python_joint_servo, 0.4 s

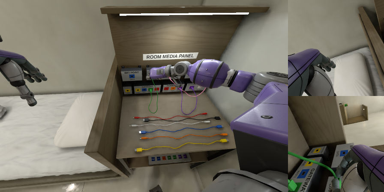R joints 68 70 -61 94 94 -23 -70, 583 -329 995, 66 -16 -73, 38 91 14, 0, tips 20 37 106, 19 57 107, 6 44 75, -10 40 66. L joints 98 45 -50 122 63 -107 61, 467 153 1188, 0 0 -100, -100 0 0, 96, tips 15 12 123, 21 -106 124, 4 -106 125, -13 -107 122. Torso joints 484. Base. Head -27 46. Camera 128 -36 1377, 62 -31 -72, -45 -89 0
right.servo_j([1.194, 1.228, -1.061, 1.647, 1.633, -0.397, -1.220])
right.gripper.move(0.000)
right.move_thumb(0.020, 0.037, 0.106)
right.move_index(0.019, 0.057, 0.107)
right.move_middle(0.006, 0.044, 0.075)
right.move_ring(-0.010, 0.040, 0.066)
left.servo_j([1.706, 0.786, -0.870, 2.122, 1.098, -1.872, 1.057])
left.gripper.move(0.096)
left.move_thumb(0.015, 0.012, 0.123)
left.move_index(0.021, -0.106, 0.124)
left.move_middle(0.004, -0.106, 0.125)
left.move_ring(-0.013, -0.107, 0.122)
torso.move(0.484)
base.move(0.000, 0.000, 0.000)
head.move(-0.467, 0.799)

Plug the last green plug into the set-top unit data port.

right.servo_j([1.194, 1.216, -1.053, 1.622, 1.655, -0.401, -1.252])
right.move_thumb(0.018, 0.044, 0.103)
right.move_index(0.020, 0.052, 0.105)
right.move_middle(0.007, 0.044, 0.072)
right.move_ring(-0.010, 0.040, 0.063)
left.servo_j([1.707, 0.783, -0.872, 2.117, 1.095, -1.871, 1.055])
